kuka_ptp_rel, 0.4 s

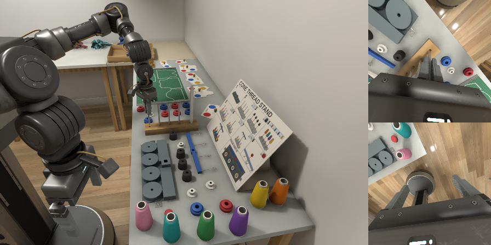R joints 125 39 -114 115 -78 24 163, 474 -279 267, 0 0 -100, 0 -100 0, 110. L joints 112 42 -126 112 -65 7 -160, 487 322 125, 0 0 -100, -69 73 0, 7. Torso joints 705. Base. Camera 694 -550 675, -3 82 -57, 100 4 1

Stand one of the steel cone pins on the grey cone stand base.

R: PTP_REL {A1 0.21, A2 -0.03, A3 0.08, A4 0.03, A5 -0.12, A6 0.21, A7 0.04}
L: PTP_REL {A1 0.23, A2 -8.12, A3 3.58, A4 -1.16, A5 -0.29, A6 3.08, A7 20.78}
L: GRIP(0.4)
SET_torso({t1 -1.5})
